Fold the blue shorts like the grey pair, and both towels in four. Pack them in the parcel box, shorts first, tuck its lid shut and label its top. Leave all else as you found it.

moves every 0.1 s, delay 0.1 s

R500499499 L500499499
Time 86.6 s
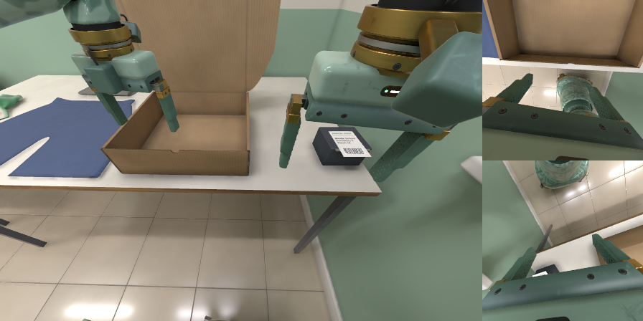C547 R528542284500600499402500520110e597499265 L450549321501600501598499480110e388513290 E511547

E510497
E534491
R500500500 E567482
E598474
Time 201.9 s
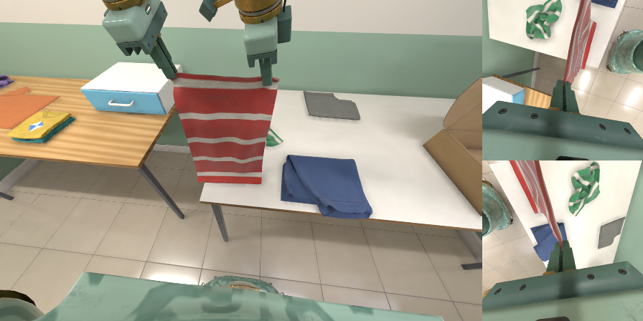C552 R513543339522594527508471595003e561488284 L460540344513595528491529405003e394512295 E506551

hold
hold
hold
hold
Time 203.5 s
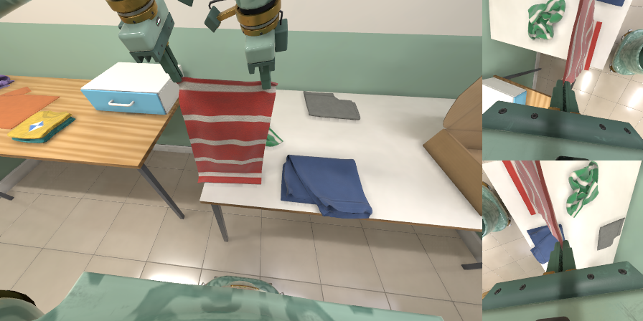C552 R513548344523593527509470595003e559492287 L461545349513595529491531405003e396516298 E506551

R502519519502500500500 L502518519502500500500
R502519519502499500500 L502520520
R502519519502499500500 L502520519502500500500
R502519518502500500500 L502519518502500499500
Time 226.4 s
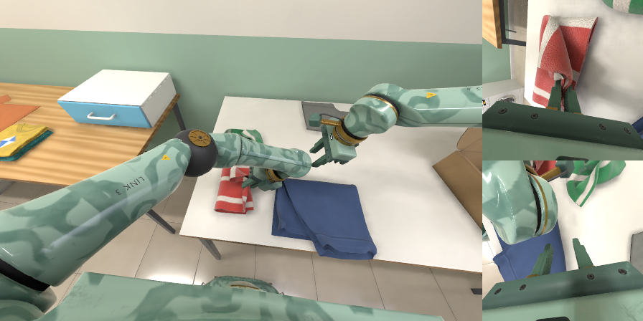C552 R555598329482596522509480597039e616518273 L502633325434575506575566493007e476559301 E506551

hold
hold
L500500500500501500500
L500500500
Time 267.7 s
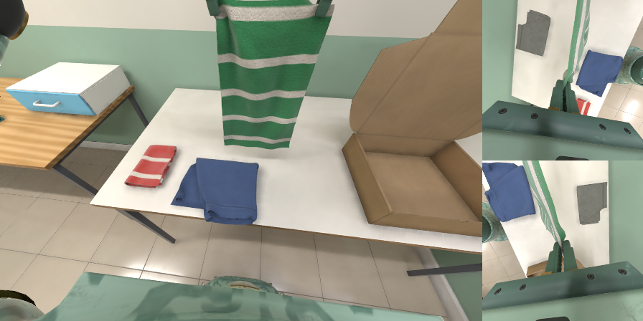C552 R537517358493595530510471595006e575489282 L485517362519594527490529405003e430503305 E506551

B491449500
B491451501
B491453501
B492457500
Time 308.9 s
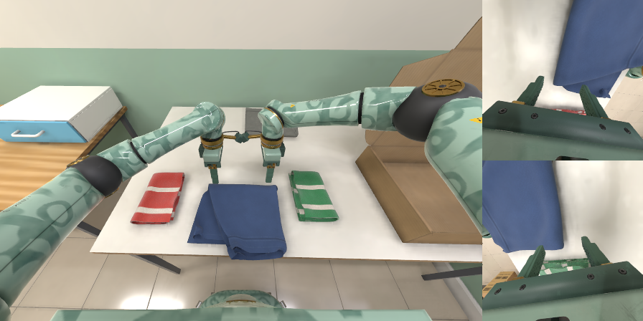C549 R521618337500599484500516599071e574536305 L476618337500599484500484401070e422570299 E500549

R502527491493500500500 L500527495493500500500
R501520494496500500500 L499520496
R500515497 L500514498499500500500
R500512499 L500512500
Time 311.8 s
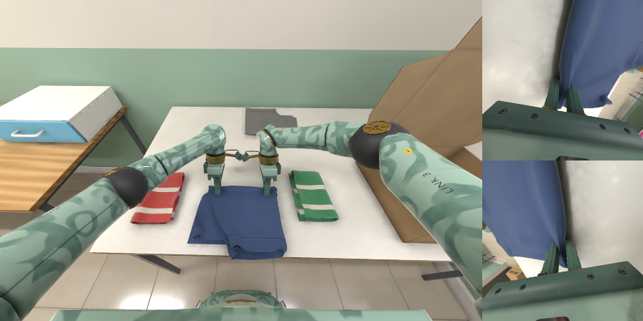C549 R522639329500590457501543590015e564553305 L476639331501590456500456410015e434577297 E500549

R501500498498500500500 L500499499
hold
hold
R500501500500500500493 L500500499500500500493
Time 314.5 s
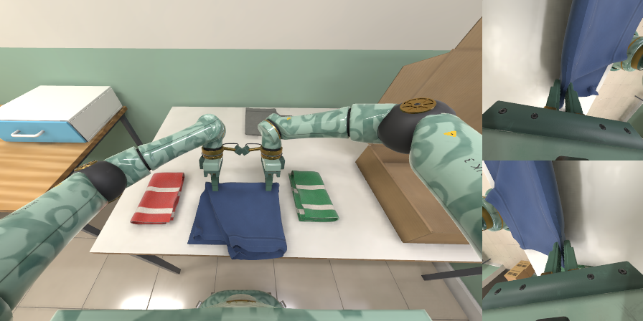C549 R522624325500593463501537593008e573542306 L476624326500593464500464407011e423572298 E500549

R500469489505500500500 L499469487505500500500
R500469488505500500500 L500469487504500500500
R500480491 L500480491502500500500
hold
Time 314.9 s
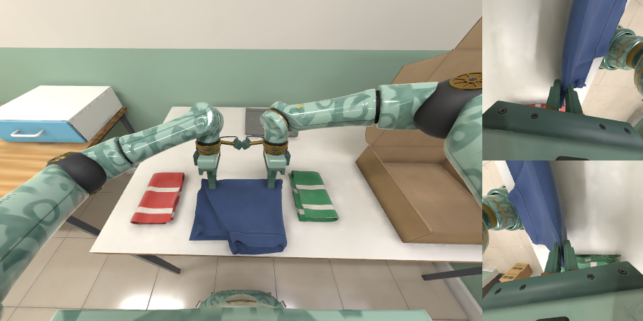C549 R522612320500596471501529596007e580532304 L476612322500596471500471404011e416566299 E500549

R500499500
hold
hold
hold
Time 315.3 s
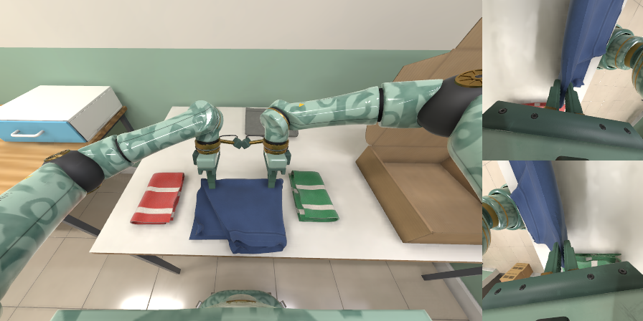C549 R522612320500595470501530595007e581531303 L475612321500595470500470405011e415565299 E500549

R501499500 L500499499
L500498500
L500498500
hold
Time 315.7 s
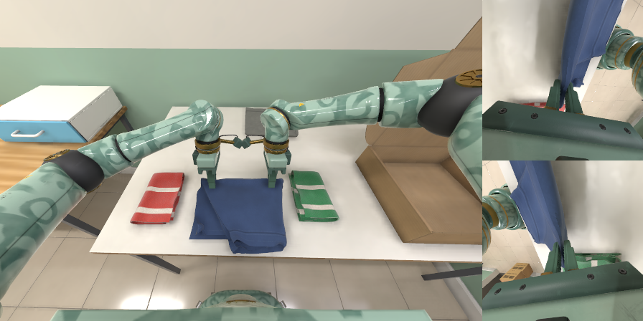C549 R522611320500595470501530595007e581531303 L476611321500595470500470405011e415565299 E500549

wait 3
R500488495503500500500 L500488494503500500500
R499476490505500500500 L500476488505500500500
R499470488506500500500 L499471486506500500500
R500471489506500500500 L499471488505500500500
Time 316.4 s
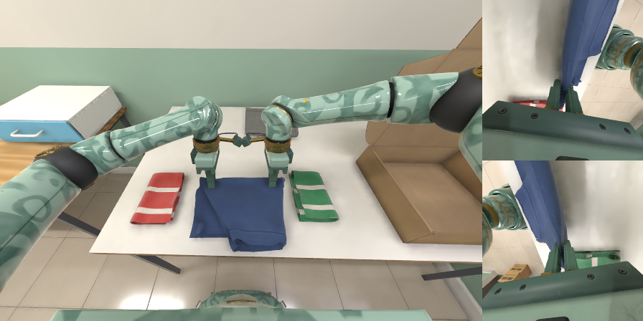C549 R522608319500596473501527596007e583527302 L476608319500596473500473404011e412562299 E500549

R500471491506500500500 L500471490505500500500e493481502
R500470492505500500500 L500471490505500500500e494481502
R500470492505500500500 L499470491506500501500e496478503
R499470492505500500500 L499469492506500501500
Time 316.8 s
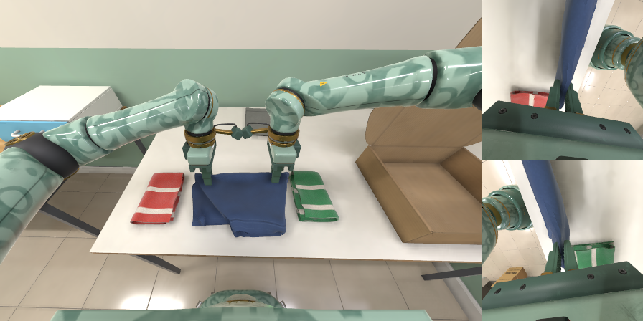C549 R522596315500598482501518598007e587519299 L476596315501598482500482402011e409554300 E500549

R500470493504500500500 L500469493504500500500
R500470494503500500500 L500470494502500500500
R500469495503500500500 L499470494502500500500
R500469494502500499500 L499469494503501500500
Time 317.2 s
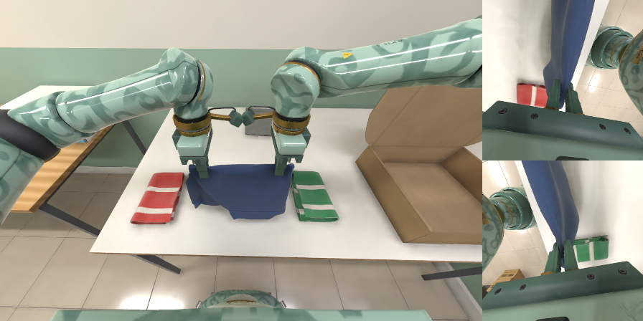C549 R522581311500599490501510599007e590511295 L476581311500599490500490401011e407542301 E500549

R499468494502500499500 L500469494
R500468495503500500500 L500469495502500501500e501476499
R500468495503500500500 L500468495503500500500
R500468496502500500500 L500468496503500500500
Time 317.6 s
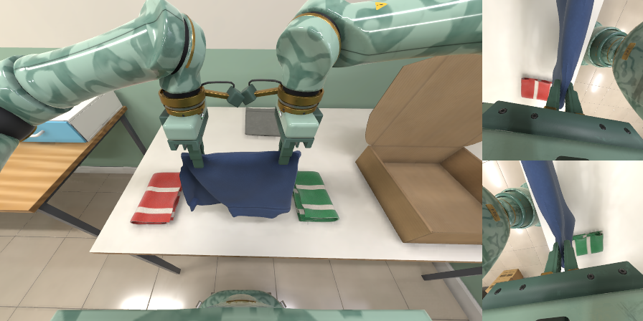C549 R522567309500600494501506600007e591503291 L475567309500600494500494400011e407531300 E500549

R499468497502500500500e499481488 L500468496502500500500
R500468497503500500500 L500468497502500500500
R500467497503500499500 L500468498503500501500e500466490
R500469498502500500500 L500469499503500501500e502468490
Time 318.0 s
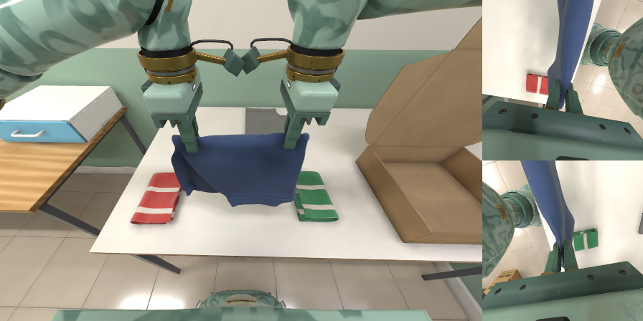C549 R522554308500600498500502600007e591495286 L475553308501600497500497400011e407519298 E500549

R500481499 L500480499
hold
R500499500
hold
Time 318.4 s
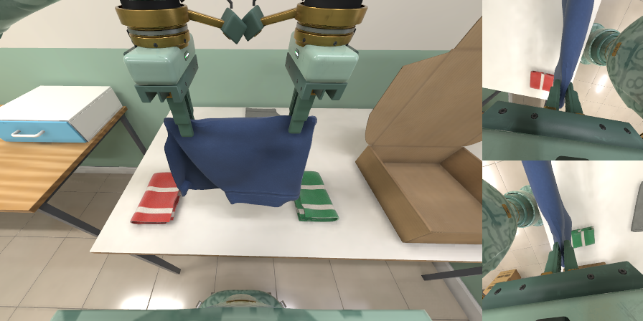C549 R522545308500600500500500600007e590491283 L475545307500600500500500400011e408511296 E500549

R500499499501500499500
R500499499
hold
hold
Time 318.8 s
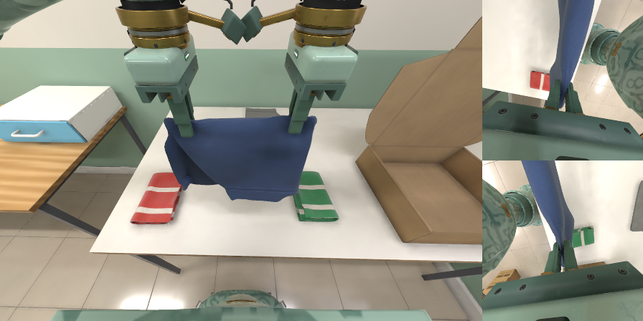C549 R522545307500600500500500600007e590491283 L476545307500600500500500400011e408511296 E500549

hold
hold
L499500499
hold
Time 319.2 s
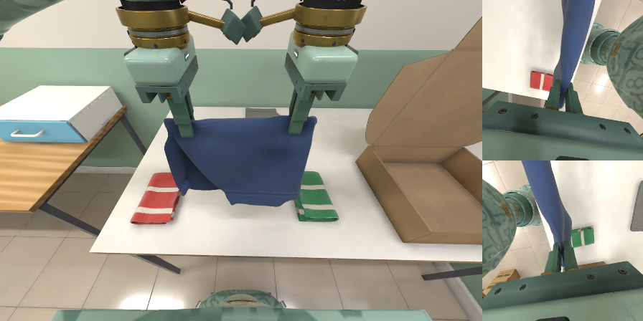C549 R522545307501600500500500600007e590491283 L475545307500600500500500400011e408511296 E500549

hold
hold
hold
hold
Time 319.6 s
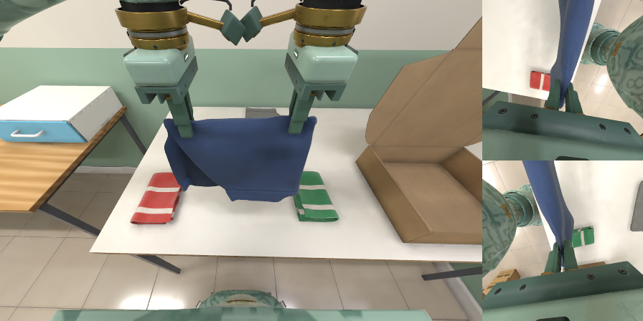C549 R522545307500600500500500600007e590491283 L475545307500600500500500400011e407511296 E500549

hold
hold
hold
hold
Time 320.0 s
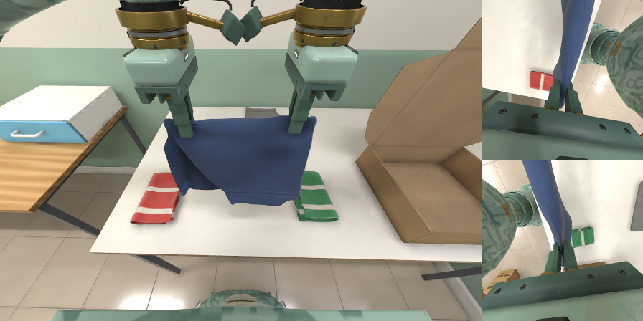C549 R522545307500600500500500600007e590491283 L475545307500600500500500400011e407511296 E500549

hold
hold
hold
hold
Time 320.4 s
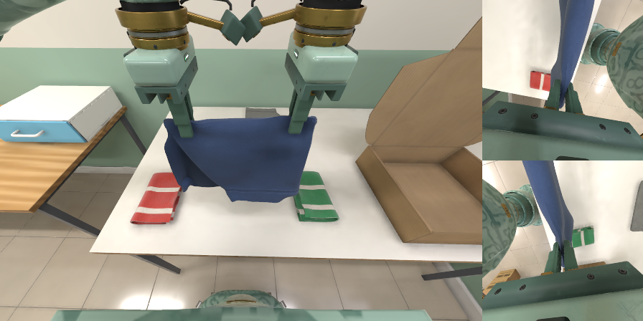C549 R522545307500600500500500600007e590491283 L475545307500600500500500400011e407511296 E500549

hold
hold
hold
hold
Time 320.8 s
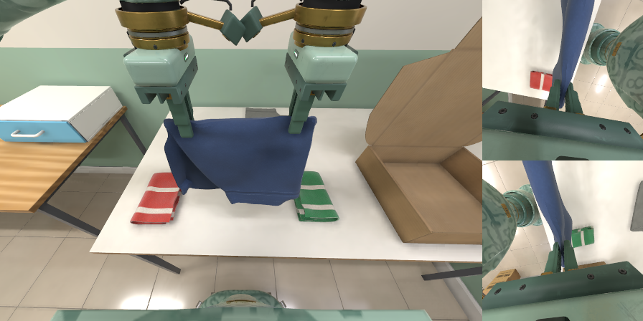C549 R522545307500600500500500600007e590491283 L475545307500600500500500400011e407511296 E500549

B500499500
B500496500
B500491500
B500486500
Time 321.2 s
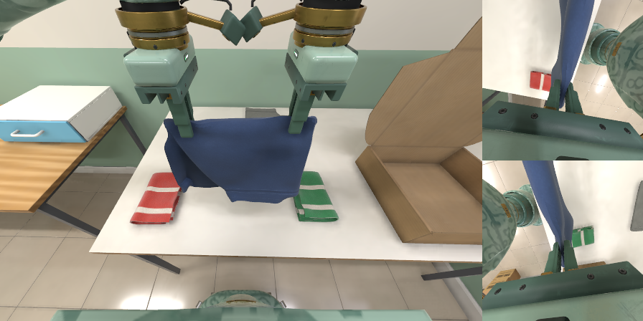C549 R522545307501600500500500600007e591491283 L475545307500600500500500400011e408511296 E500549

B500482500
B500477501
B500472501
B500468500
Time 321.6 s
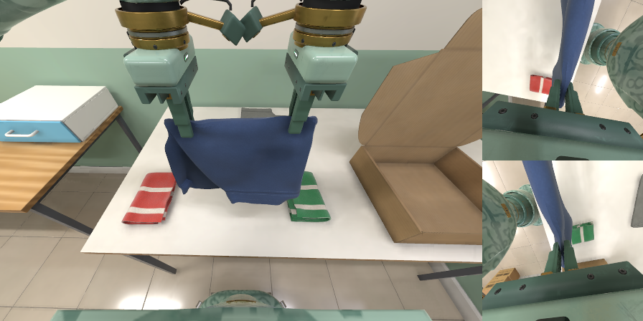C549 R522545307501600500500500600007e590491283 L475545307500600500499500400011e408511296 E500549

B500465500
B500461501
B500457501
B500454501
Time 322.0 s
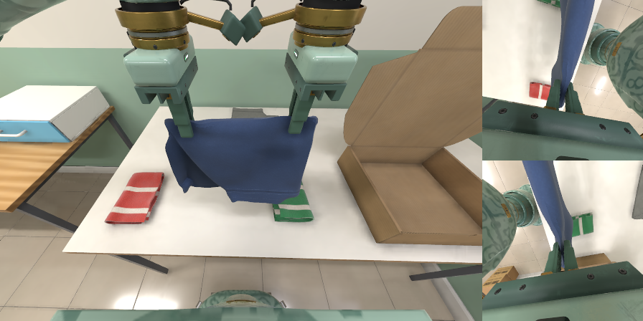C549 R522545307501600500500500600007e590491283 L475545307500600500500500400011e408511296 E500549

B500451501
B500448501
B500445501
B500443500
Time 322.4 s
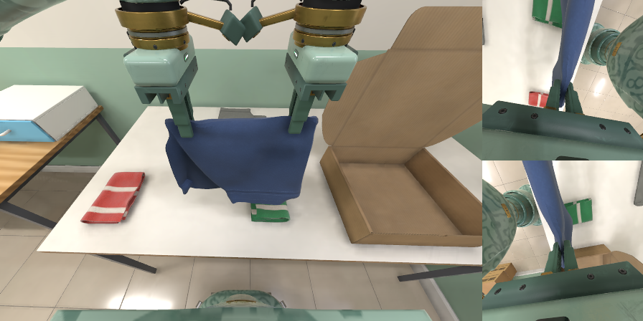C549 R522545307501600500500500600007e590491283 L475545307500600500500500400011e408511296 E500549

B500441500
B500439501
B500439501
B500438501
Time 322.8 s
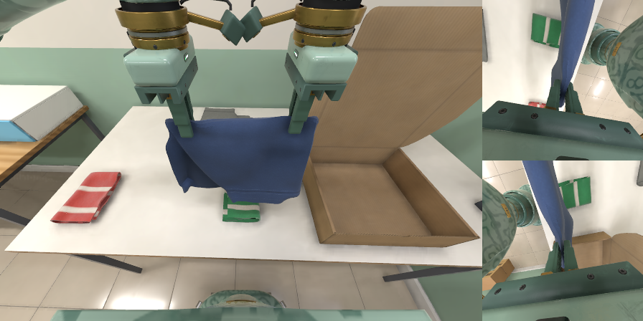C549 R522545307501600500500500600007e590491283 L475545307500600500500500400011e407511296 E500549

B500437501
B500437501
B500437501
B500438501
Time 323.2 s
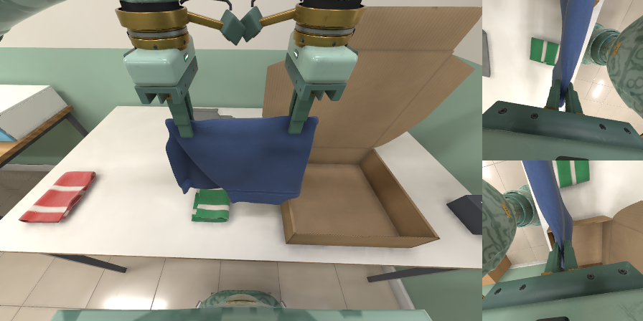C549 R522545307501600500500500600007e593491283 L475545307500600500499500400011e411511296 E500549

B500439501
B500439501
B500441501
B500443501
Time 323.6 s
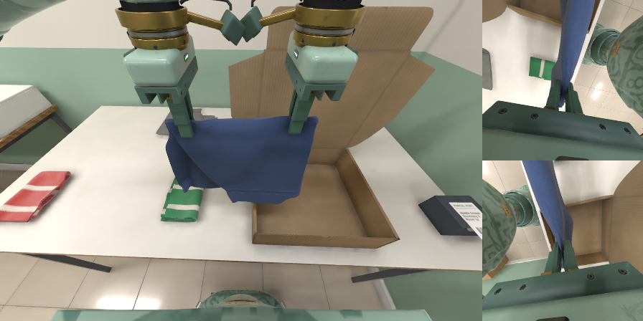C549 R522545307501600500500500600007e590491283 L475545307500600500500500400011e407511296 E500549

B500446501
B500448501
B500451501
B500454501
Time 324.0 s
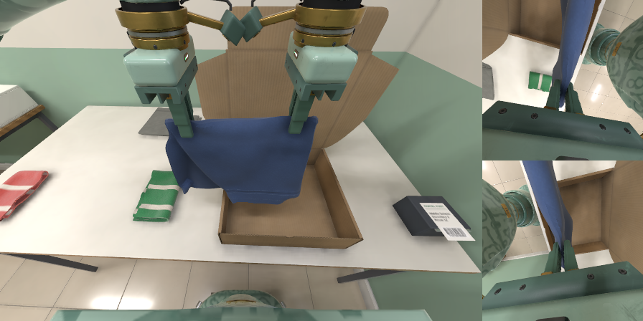C549 R522545307500600500500500600007e590491283 L475545307500600500500500400011e407511296 E500549

B500457500
B500461500
B500465501
B500469501
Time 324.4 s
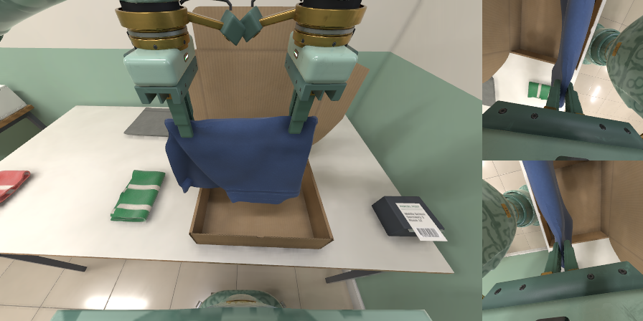C549 R522545307500600500500500600007e590491283 L475545307500600500500500400011e407511296 E500549

B500473500
B500477500
B500482500
B500486500
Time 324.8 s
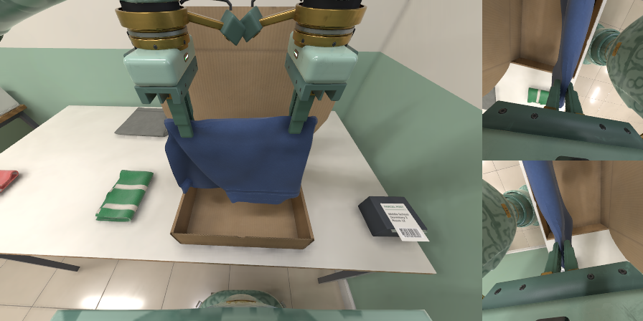C549 R522545307500600500500500600007e590491283 L475545307500600500500500400011e407511296 E500549

B500491500
B500496501
hold
hold
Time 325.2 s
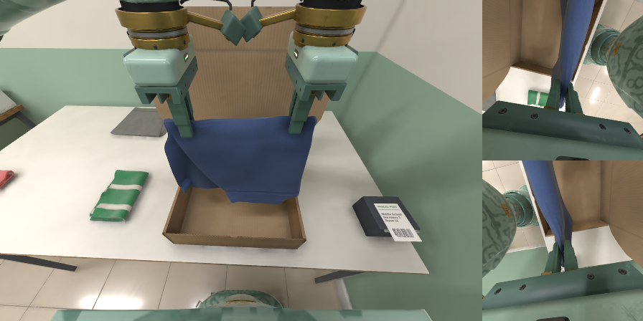C549 R522545307500600500500500600007e590491283 L475545307500600500500500400011e407511296 E500549

hold
hold
hold
hold
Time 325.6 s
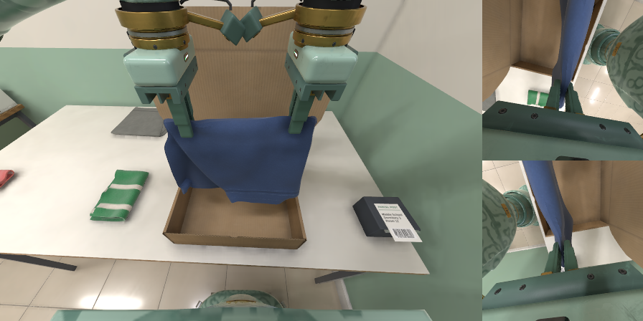C549 R522545307500600500500500600007e590491283 L475545307500600500500500400011e407511296 E500549

hold
hold
hold
hold
hold
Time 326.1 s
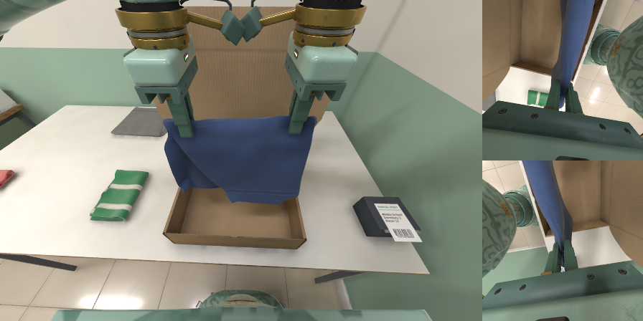C549 R522545307500600500500500600007e590491283 L475545307500600500500500400011e407511296 E500549

hold
hold
R501504492 L501504494
R502509485500501500500 L502509488500501500500
R502511483 L502511486500502500500
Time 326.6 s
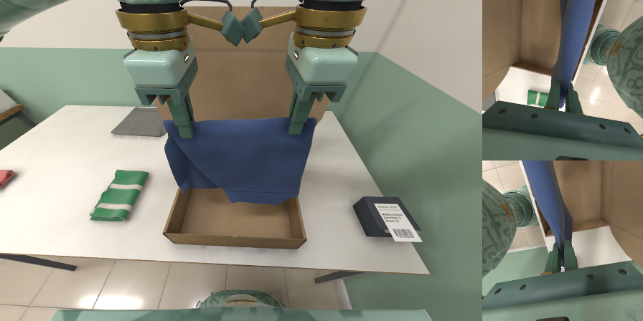C549 R522546306501600500500500600007e591491283 L476546306500600500499500400011e407511296 E500549

R502511484500502501500 L502511488
R501513487 L502513490500501500500
R501514491500501500500 L501514493500502500500
R501515494 L500515495
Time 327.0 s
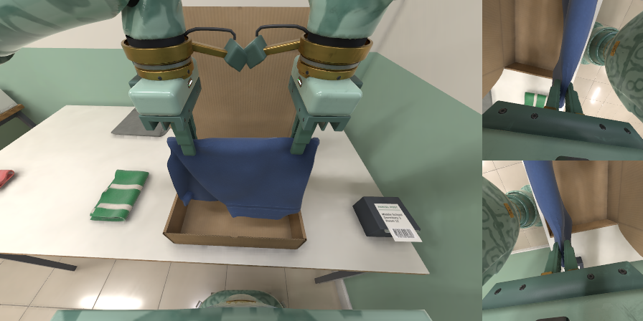C549 R523552300500600500503500600007e593494283 L476552302500600500497500400011e407514297 E500549

R500515496 L500515496
R500516497 L501516497
R501517497500501500500 L500518497
R500518497 L500519498e499518504
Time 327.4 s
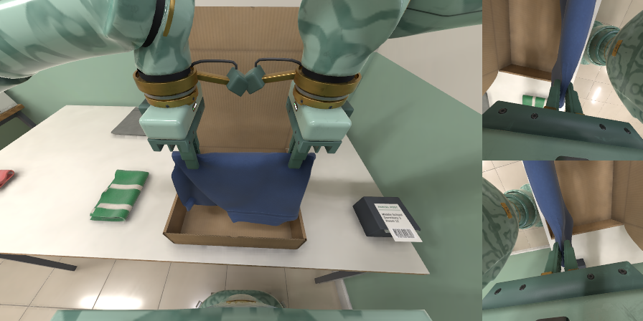C549 R523558298500600500503500600007e594497285 L477558300500600500496500400011e407519298 E500549

R500520497 L500519498
R500521498 L500520498
R500521499 L500521498501501500500
R500521499 L500522498
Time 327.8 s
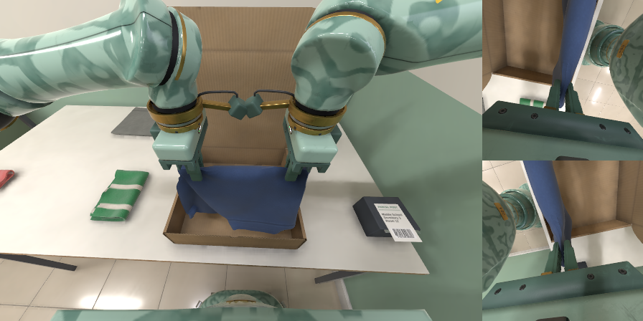C549 R523568297500600500504500600007e594501288 L477568299500600500496500400011e406527300 E500549

R500521498 L500521499
R500513499 L500512499
L500503499
hold
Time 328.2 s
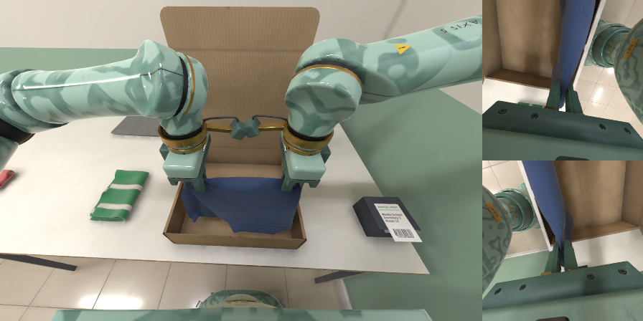C549 R523576297500600500504500600007e593505290 L477576299500600500495500400011e406533300 E500549

hold
hold
hold
L500499500
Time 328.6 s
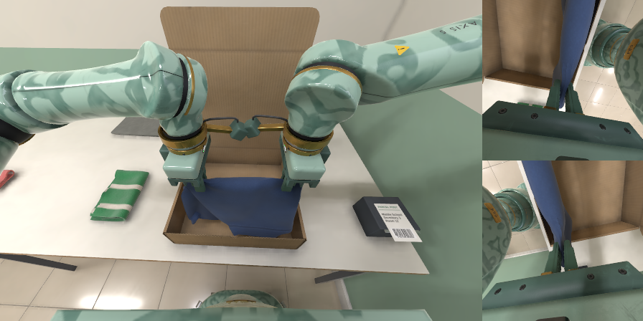C549 R523576297500600500504500600007e594505291 L477576299500600500496500400011e406533300 E500549

L500499501
hold
hold
hold
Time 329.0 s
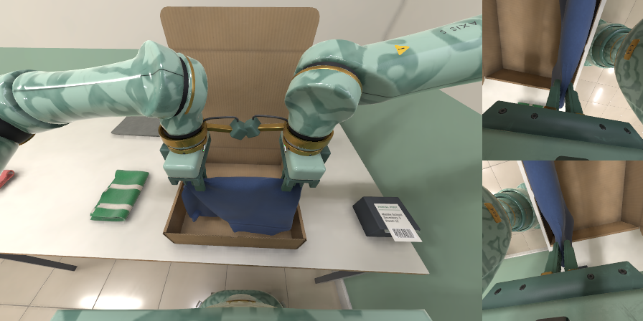C549 R523576297500600500504500600007e594505291 L477576299500600500496500400011e406533300 E500549

hold
hold
hold
hold
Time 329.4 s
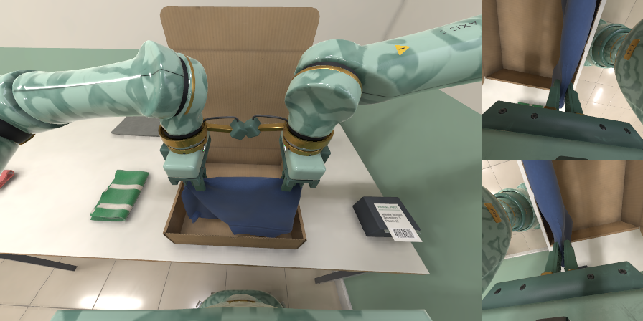C549 R523576297500600500504500600007e594505291 L477576299500600500496500400011e406533300 E500549

hold
hold
hold
hold
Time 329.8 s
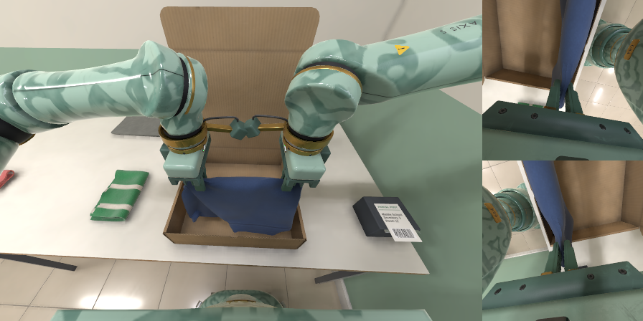C549 R523576297500600500504500600007e594505291 L477576299500600500496500400011e406533300 E500549

hold
hold
hold
hold
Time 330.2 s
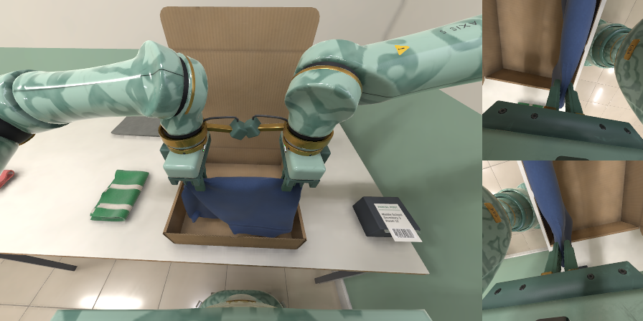C549 R523576297500600500504500600007e594505291 L477576299500600500496500400011e406533300 E500549

hold
hold
hold
hold
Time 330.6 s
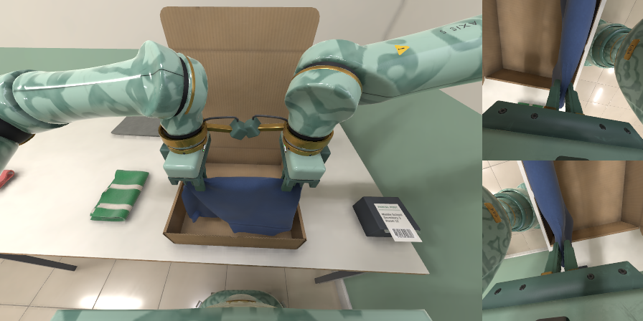C549 R523576297500600500504500600007e594505291 L477576299500600500496500400011e406533300 E500549

hold
hold
hold
hold
